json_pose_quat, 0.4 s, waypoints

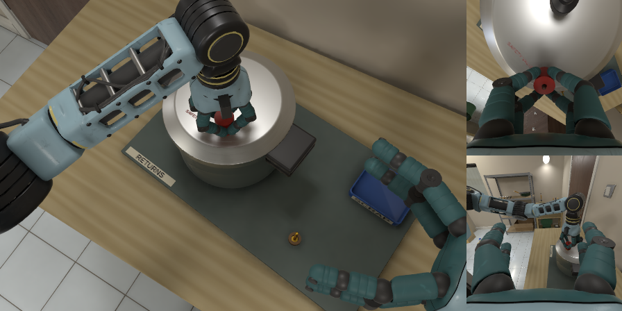R 476 -90 436, -1 100 -7, 100 1 -4, 112, tips 19 -66 131, 19 66 131, -19 66 131, -19 -66 131. L 597 139 215, 0 0 -100, 68 -73 0, 8, tips 19 12 130, 19 -13 130, -19 -6 131, -19 8 130. Base. Camera 344 -61 807, 32 24 -92, 52 -86 -5
{"right": {"position": [0.476, -0.090, 0.436], "rotation": [0.495, -0.526, -0.508, -0.469], "gripper": 0.112, "thumb": [0.019, -0.066, 0.131], "index": [0.019, 0.066, 0.131], "middle": [-0.019, 0.066, 0.131], "ring": [-0.019, -0.066, 0.131]}, "left": {"position": [0.597, 0.139, 0.215], "rotation": [0.000, -0.930, -0.367, 0.002], "gripper": 0.008, "thumb": [0.019, 0.012, 0.130], "index": [0.019, -0.013, 0.130], "middle": [-0.019, -0.006, 0.131], "ring": [-0.019, 0.008, 0.130]}, "base": [0.000, 0.000, 0.000]}

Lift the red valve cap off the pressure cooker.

{"left": {"position": [0.596, 0.139, 0.242], "gripper": 0.000, "thumb": [0.018, 0.004, 0.127], "index": [0.020, -0.002, 0.126], "middle": [-0.018, 0.003, 0.127], "ring": [-0.018, 0.001, 0.126]}}
